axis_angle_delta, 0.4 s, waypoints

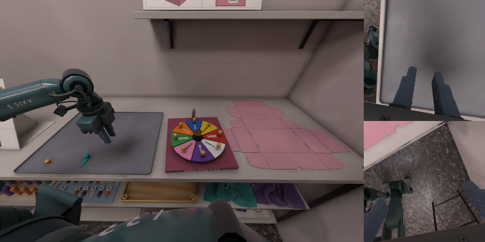R 352 -398 1052, 0 0 -100, 0 -100 0, 110. L 335 367 962, 1 0 -100, 97 23 1, 24. Base. Head 16 40. Camera 111 23 1298, 74 21 -64, 27 -96 0

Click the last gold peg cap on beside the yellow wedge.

right position: 0.0 0.0 0.0; rotation: -0.99 -0.15 0.04 0.1
left position: -6.2 13.9 -1.7; rotation: 0.79 0.60 0.10 0.4
base: 0.0 0.0 0.0
